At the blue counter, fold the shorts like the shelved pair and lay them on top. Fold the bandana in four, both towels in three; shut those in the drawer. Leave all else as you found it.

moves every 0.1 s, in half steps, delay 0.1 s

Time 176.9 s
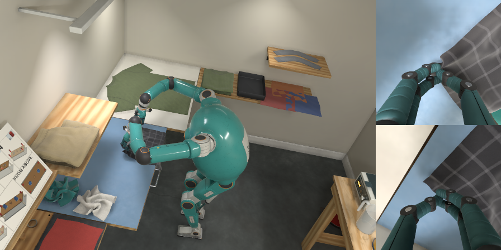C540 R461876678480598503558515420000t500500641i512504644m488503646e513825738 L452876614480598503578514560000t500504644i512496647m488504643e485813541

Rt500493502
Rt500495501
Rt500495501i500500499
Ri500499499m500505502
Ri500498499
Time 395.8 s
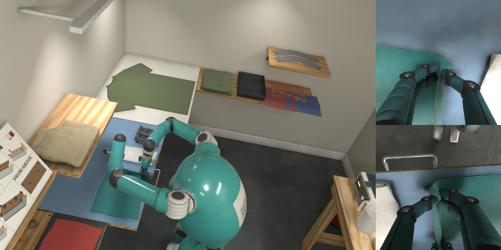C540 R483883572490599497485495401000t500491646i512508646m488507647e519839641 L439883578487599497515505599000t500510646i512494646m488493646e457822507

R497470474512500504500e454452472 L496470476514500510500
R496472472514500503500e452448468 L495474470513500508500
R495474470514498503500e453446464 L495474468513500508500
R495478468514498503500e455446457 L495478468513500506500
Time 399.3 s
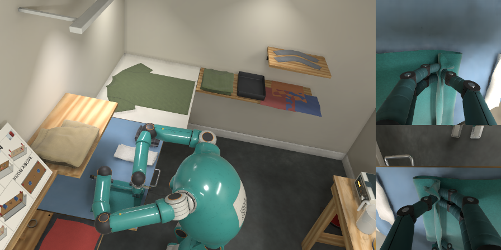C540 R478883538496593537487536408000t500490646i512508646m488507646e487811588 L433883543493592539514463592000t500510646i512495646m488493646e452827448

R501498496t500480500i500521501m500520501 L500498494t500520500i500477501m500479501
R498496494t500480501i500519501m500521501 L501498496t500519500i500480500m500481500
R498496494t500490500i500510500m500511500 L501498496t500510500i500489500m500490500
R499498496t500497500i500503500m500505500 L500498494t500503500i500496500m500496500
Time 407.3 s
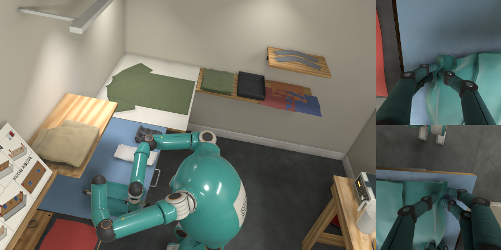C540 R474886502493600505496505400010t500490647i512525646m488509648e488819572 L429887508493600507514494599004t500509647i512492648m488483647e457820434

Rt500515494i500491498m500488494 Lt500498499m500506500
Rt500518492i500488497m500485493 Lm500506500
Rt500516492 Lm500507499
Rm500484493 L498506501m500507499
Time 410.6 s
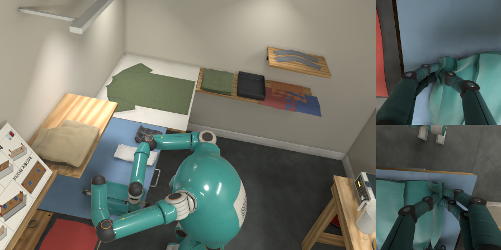C540 R474886502493600505496505400003t500493645i512517645m488508648e488819572 L429887508493600507514494599000t500509646i512494647m488492646e457820434

R502476510497504503500 L500478511496500512500
R501468515494502506500t500515493 L502468516495500517500
R501468521492502507500 L504468524493500517500
R502470525489502506500 L505470526490500514500
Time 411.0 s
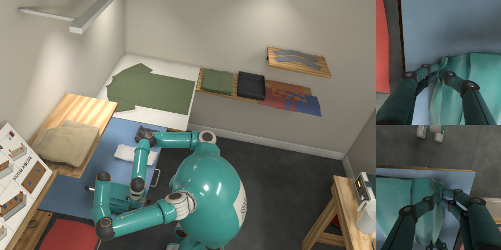C540 R474880505488599501494501400001t500494645i512516645m488508648e487815578 L429880511481598503515500599000t500509646i512494648m488492646e455817437

R503474526488504507500m500483493 L505474530488500513500
R502476529488504507500 L503476533488500513500
R503484533487502505500i500495499 L504482535489500510500
R502490535486504503500 L505486537488500507500
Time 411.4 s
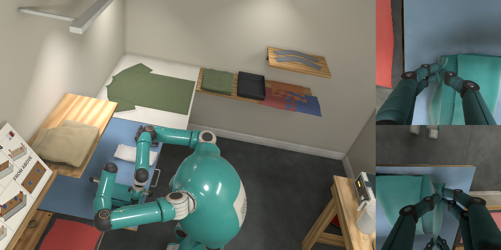C540 R475875511483598492492491401000t500495645i512516645m488508648e488814590 L430875518473596495515510598000t500509646i512494648m488492646e451816447

R502494535486504503500 L503492539487500505500
R502496535488504502500i500495498 L504494541486500503500
R502502535487504500500t500515492 L504500541485500501500
R502508535487504498500e517514560 L503506539485500499500
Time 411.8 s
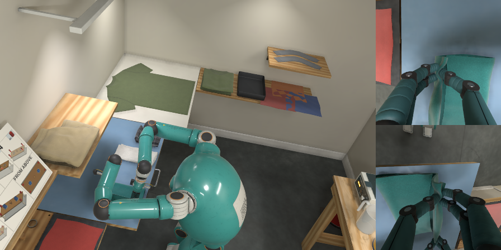C540 R475874518481597484490482402000t500495645i512516645m488508648e489816600 L430874525471595486514519597000t500509646i512494648m488492646e449816458

R504514535487504498500e521516558 L503514539485498499500
R503516533487502498500 L503516537487498498500
R501512527489502498500 L502512529489500498500e501496551
R502510518490502497500 L503510520493500498500e501492538
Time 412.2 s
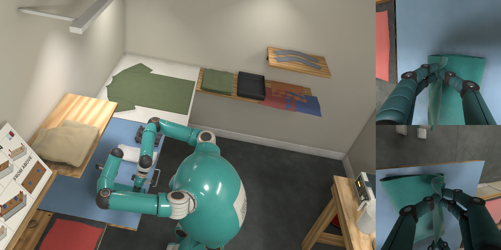C540 R476877526482595474487471405000t500495645i512515645m488509648e495821615 L431877534473593474514530594000t500509646i512494648m488492646e448817475

R501504508 L502504510497500499500
R501502502
L500500500500500500500
hold
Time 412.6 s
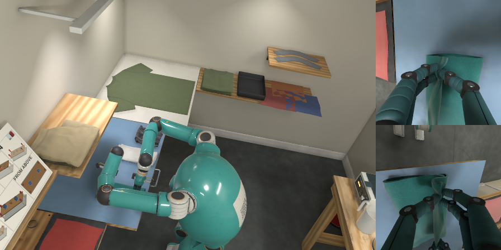C540 R476877527482594472486469406000t500495645i512515645m488509648e496822617 L431877535473593473514531594000t500509646i512494648m488492646e448816477

hold
R499502504 L499504504499500498500
R499504509497500499500 L500506511497498497500
R500506513495500498500 L501508515496498495500
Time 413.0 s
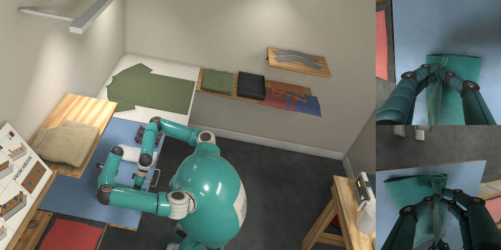C540 R476878528483594471486469406000t500495645i512515645m488509648e496822618 L431878536475593472514532594000t500509646i512494648m488492646e449816479

R502508516495500498500 L502508518496498495500e504492528
R502510516495498498500 L503510520494498496500e506488534
R502510518495498498500 L501510521494498496500e506492534
R502510518495498498500 L503514520496498495500e505502532
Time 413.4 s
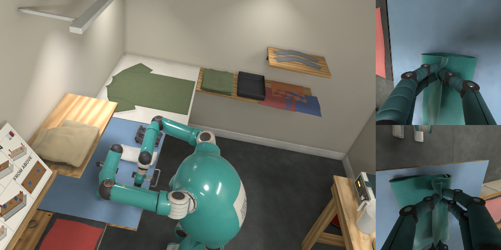C540 R476880531485593467486465407000t500495645i512515645m488509648e500824623 L432880540478592468513535593000t500509646i512494648m488492646e450815486

R502510516495500498500 L502512518497498497500
R502508512496500499500 L501508515495498498500
R501506508 L502508510
hold
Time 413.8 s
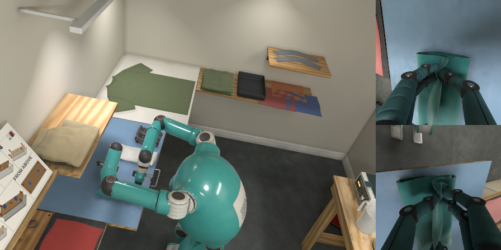C540 R477881534485592465487463408000t500495645i512516645m488509648e502826627 L432882543481592465513538592000t500509646i512494648m488492646e450816490

R501502502
hold
hold
R501498502t500514493 L499500503t500485492i500514493m500511495
R501498504t500505496i500500499m500492495 L499498504t500493496i500505496m500503498
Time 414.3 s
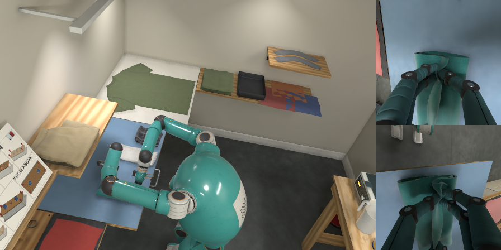C540 R477882534485592465487463408000t500495645i512516645m488509648e502826627 L432882544481592465513537592000t500509646i512494648m488492646e451816491

R500498506t500488500i500508501m500508498 L500498506t500509499i500489499m500490500
R500498506t500479501i500513502m500519499 L500498506t500520500i500483499m500480500
R499498504t500475501i500512502m500520499 L502498506t500522501i500479500m500480501
R501498504m500516500 L502496506i500484500m500486500
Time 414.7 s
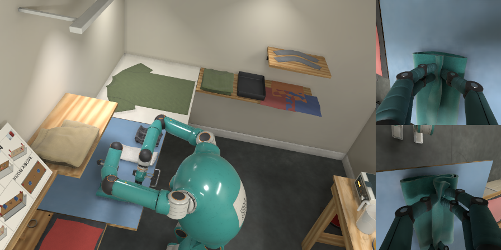C540 R477881535485592465487463408016t500486645i512522646m488515647e503826628 L432882545481592465513537592015t500516645i512486646m488484646e451816492

R501498504t500492500i500503500m500507500 Lt500506500m500494500
R500498506 L499498504
R500498506 L500498506i500499500
R501496504 L502498506
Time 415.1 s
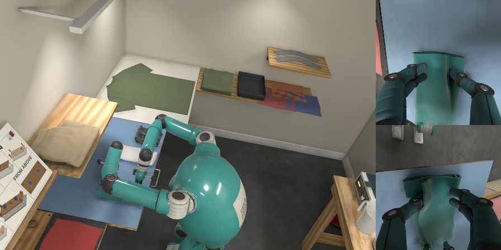C540 R477881536485592465487463408043t500469645i512529647m488529647e504826629 L432881546481592465513537592043t500531645i512471647m488470647e451816493

R501496504 L502498506
R500498506 L500498506
R500498506 L499498504
R500498506 L501498504
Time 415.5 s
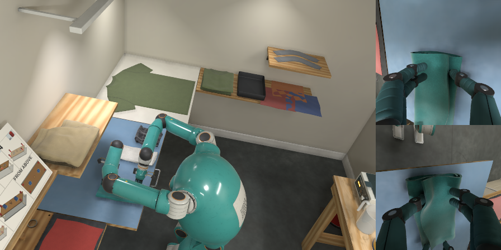C540 R477880538485592465487463408043t500469645i512529647m488530647e504825630 L433881547481592465513537592043t500531645i512470647m488470647e452816495

R499498504 L502496506
R501498504
L501500504
L501500502
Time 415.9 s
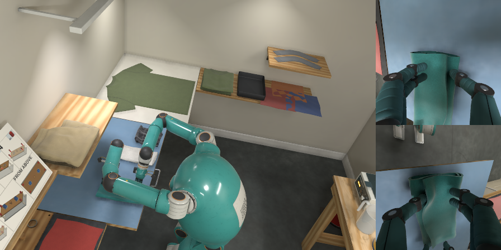C540 R477879539485592465487463408043t500469645i512529647m488530647e505825631 L433880548481592465513537592043t500531645i512470647m488470647e452816496

hold
hold
R503494514502500499500t500498500i500503500m500503500 L503494509503502501500t500503500i500497500m500497500
R504486528504500501500 L507488519506502506500
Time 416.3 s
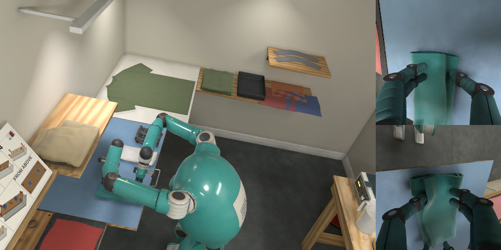C540 R477879539486592465487463408044t500469645i512529647m488530647e505825631 L433880549481592465513537592044t500531645i512470647m488470647e452816496

R502480540510494505500m500502500 L511482517510498509500i500497500m500497500
R498480543513488508500i500501500 L511480507514490510500
R495480544517484511500 L509480495519484510500t500501500
R495482544517478513500 L508482487520478510500
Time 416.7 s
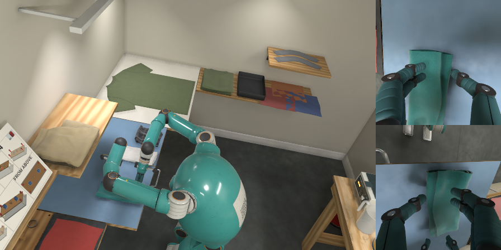C540 R477875548483594471493470405048t500467645i512532647m488532647e508820635 L435876552475593473507530595049t500533645i512468647m488467647e452814495

R494482547520476514500e517464517 L507482483520476510500
R492482550520476514500e519464517 L508482482521476512500
R492482550520476514500 L510482481521476512500
R490486548520478514500 L512484481519476510500
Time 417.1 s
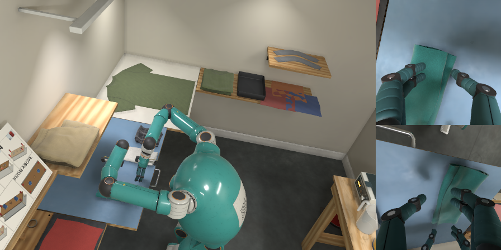C540 R476871559477596482513484402048t500467645i512532647m488532647e512813639 L437872548471594483488514598050t500534645i512467647m488467647e450812485

R485486546520478514500 L512482479518476508500
R481490543520476514500 L510486475517476507500
R480494533521476512500 L511490477516474503500
R480496526522476509500 L510494480512472498500
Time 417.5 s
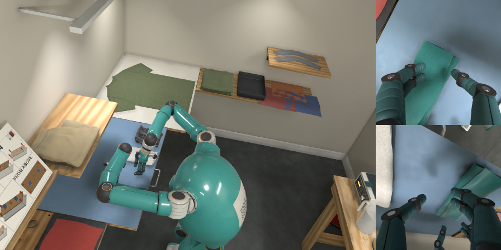C540 R472869569469595491531501405048t500467645i512532647m488532647e516809643 L439869543467594490469499595050t500534645i512467647m488467647e448811476

R478496523522478509500 L508496480511472496500
R478500523522478509500 L509496478511474496500
R477500523525476510500 L511498477511474496500
R475500524525476510500 L511498477513474495500
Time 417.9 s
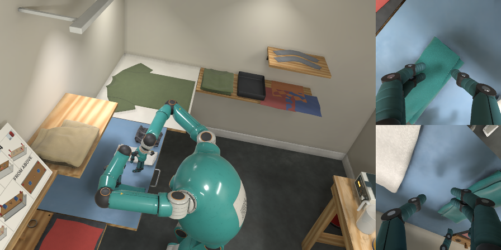C540 R467868574464593502547520414048t500467645i512532647m488532647e516806642 L441868539471596493450492586050t500534645i512467647m488467647e448812470

R474502522522478509500 L511496477513472495500
R474502522522478509500 L510496475511472496500
R475500524522476509500 L512498474511474496500
R475500524522476509500 L513498476511474496500
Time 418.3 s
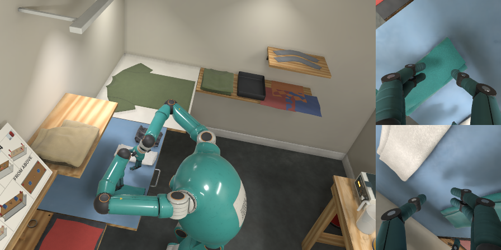C540 R461868580455589511560540431048t500467645i512532647m488532647e515805641 L444867533476597497431485571050t500534645i512467647m488467647e449813461

R475502524524478508500 L511498477511474496500
R472502523524478508500 L510498475511472496500
R472502523522476509500 L512498474511472496500
R475502524522476509500 L512498474511474496500
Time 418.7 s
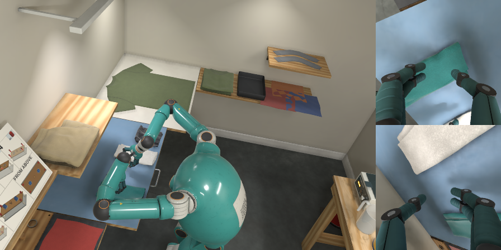C540 R455868585448584518567553448048t500467645i512532647m488532647e515804641 L447867528478598501419482556050t500534645i512467647m488467647e450813456

R475502526522478509500 L511496477513474495500
R475502524522478509500 L511498477511474496500
R479502518518482508500 L510498480509480497500
R486500514513486506500 L507498485508486497500
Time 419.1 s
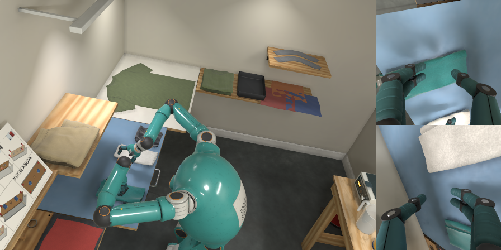C540 R449869590439576522570565471048t500467645i512532647m488532647e516804642 L450866523480598506409479536050t500534645i512467647m488467647e452814446

R494500506 L502498493504492499500
hold
hold
B498499501
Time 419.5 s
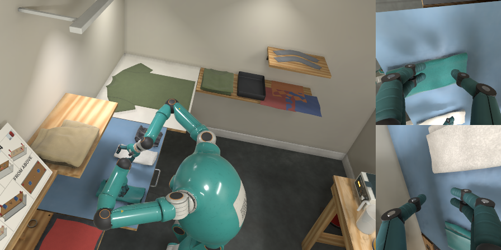C540 R448868591437575522570567475048t500467645i512532647m488532647e516804643 L450866522481598507408479533050t500534645i512467647m488467647e452814444

R500500500 B492497502
B483494504
L506498500 B474490507
B466486510
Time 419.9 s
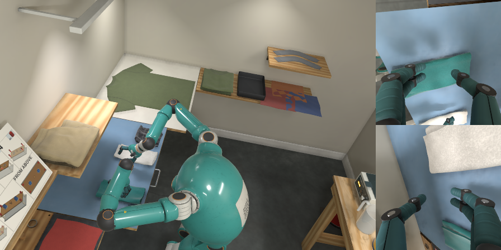C540 R454869590437575521571566476048t500467645i512532647m488532647e522804642 L457866521481598507407480531050t500534645i512467647m488467647e460814443

B459484512
B452482513
B447479514
B443477515
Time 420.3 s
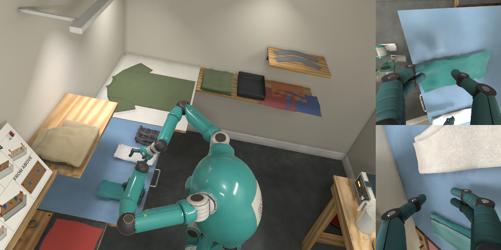C540 R470869587436575519572566478048t500467645i512532647m488532647e534804641 L475866518481598506406480528050t500534645i512467647m488467647e478814441

B440476517
B438475518
B437474518
L500500500 B437475517
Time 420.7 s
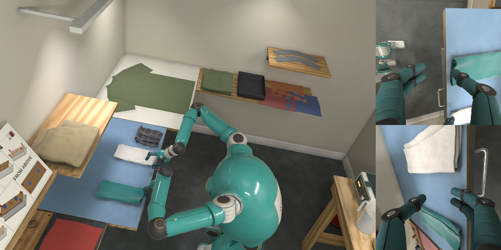C540 R496868583435575516572567482048t500467645i512532647m488532647e556804641 L505866514480598505405479523050t500534645i512467647m488467647e510814438

B438476516
B441477516
B446478515
B451480514
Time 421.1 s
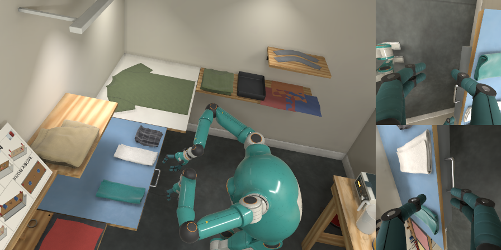C540 R522868581434574512573567486048t500467645i512532647m488532647e579804642 L534866513480598504404479519050t500534645i512467647m488467647e544814436

B457483512
B464486510
B472489508
B480492506
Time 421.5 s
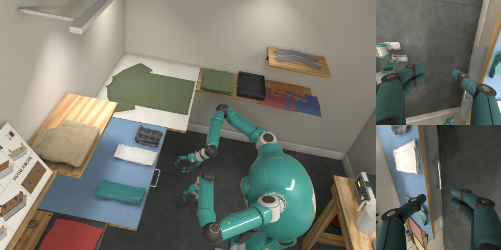C540 R540868580434574510574567489048t500467645i512532647m488532647e597804643 L555866512479598503403479515050t500534645i512467647m488467647e571814437

B488496503
hold
hold
hold
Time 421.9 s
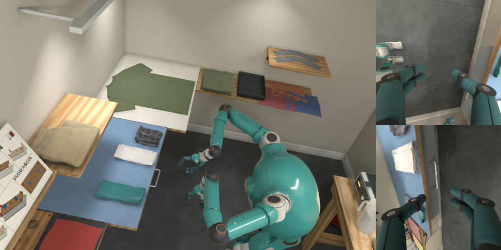C540 R543868580434574509574567489048t500467645i512532647m488532647e600804643 L558866512479598503403479515050t500534645i512467647m488467647e575814437

hold
hold
hold
hold
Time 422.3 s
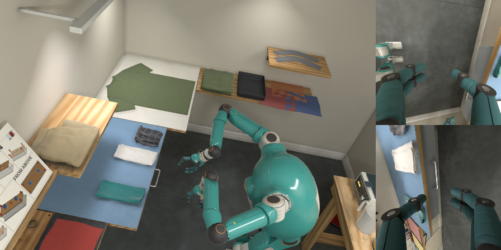C540 R543868580434575509574567489048t500467645i512532647m488532647e600804643 L558866512480598503403479515050t500534645i512467647m488467647e575814437

R494510501500500502500
R490522502501500506500
R484536502501500508500
R478544501502500512500
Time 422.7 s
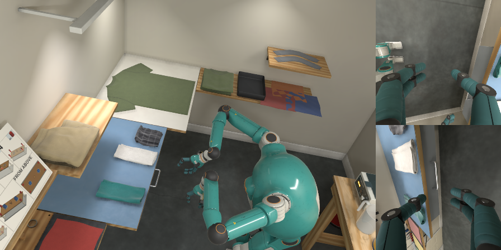C540 R541872580432573510572569489048t500467645i512532647m488532647e599806643 L558866512480598503403479515050t500534645i512467647m488467647e575814437

R476550502502500512500
R476550504502498512500
R476548502502498512500
R474548504502500512500
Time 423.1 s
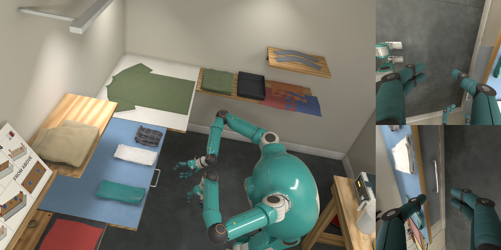C540 R535882581426566511566575491048t500467645i512532647m488532647e598815641 L558866512480598503403479515050t500534645i512467647m488467647e575814437

R472546504502500512500
R472546504502500510500
R472546502500500510500
R472544504500500510500
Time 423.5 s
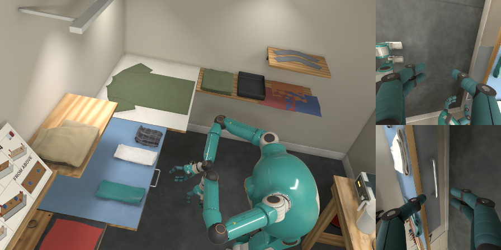C540 R529892582421560512560580492048t500467645i512532647m488532647e596824639 L558866512480598503403479515050t500534645i512467647m488467647e575814437

R478536503501500508500
R484526502
R492514501500500502500
hold
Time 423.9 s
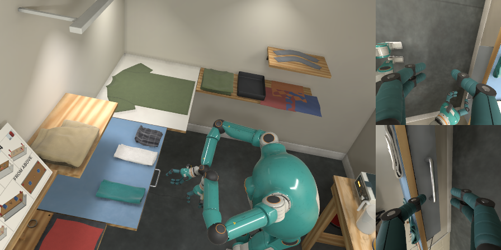C540 R525899583418556512556583492048t500467645i512532647m488532647e596830636 L558866512480598503403479515050t500534645i512467647m488467647e575814437

hold
hold
R492504503501500508500t500505500i500495500m500494500
R485512506502500516500
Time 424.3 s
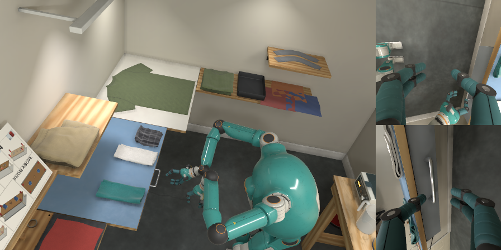C540 R524899583418555512555583492047t500467645i512532647m488532647e596831636 L558866512480598503403479515050t500534645i512467647m488467647e575814437

R479520507504500524500t500505500i500495500
R473522510505500530500t500504500i500495500m500496500e504542485
R472524513503500534500t500504499i500497499m500496499e503546481
R472524514503498534500t500502500i500498500m500498500
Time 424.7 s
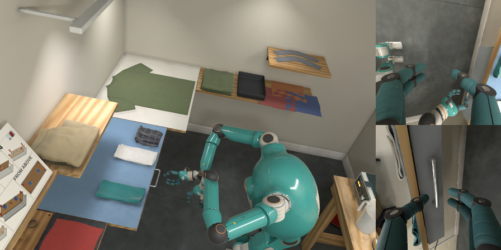C540 R519903585409539513538592495035t500473645i512526646m488525647e596838634 L558866512480598503403479515050t500534645i512467647m488467647e575814437

R477522510504498526500t500504499i500497499m500496499
R483514507503500520500t500500501i500499500m500501500
R492508503m500501500
hold
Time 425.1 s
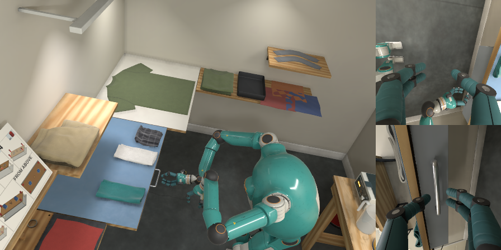C540 R514907587403521513521598497030t500476645i512523646m488523646e597847630 L558866512480598503403479515050t500534645i512467647m488467647e575814437

hold
Ri500500501
R498500500
R494500501
R492500501
R490502502
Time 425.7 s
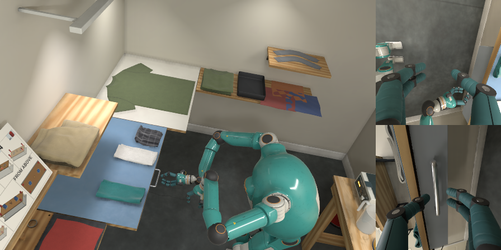C540 R514907587403521513521598497032t500475646i512524647m488524646e597848629 L558866512480598503403479515050t500534645i512467647m488467647e575814437

R490502502
R490502502
R490502502
R488504502
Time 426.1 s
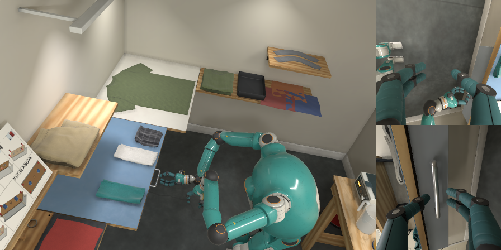C540 R512908587403521513521598497032t500475646i512524647m488524646e597848629 L558866512480598503403479515050t500534645i512467647m488467647e575814437

R488504500
R490502500
R490502502
R490502504
